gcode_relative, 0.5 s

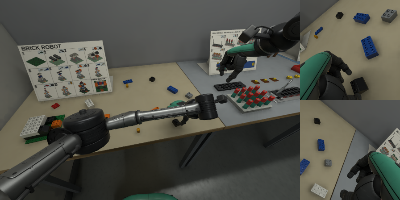R 488 -307 243, 0 -1 -100, 100 10 0, 15, tips 15 25 125, 15 68 125, 6 44 75, -10 40 67, -22 39 60. L 437 -148 45, 0 -1 -100, -93 -37 0, 27, tips 15 -18 125, 15 -77 126, 6 -43 74, -10 -41 66, -21 -40 59. Base. Head -2 40. Camera 124 -3 484, 71 -3 -71, -4 -100 0

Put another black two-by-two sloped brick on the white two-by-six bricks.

T1 G91 G1 X0.0 Y0.0 Z0.0 A0.0 B0.0 C0.0 S15.7
T2 G91 G1 X-1.6 Y4.2 Z-28.9 A-0.4 B0.5 C0.6 S26.8
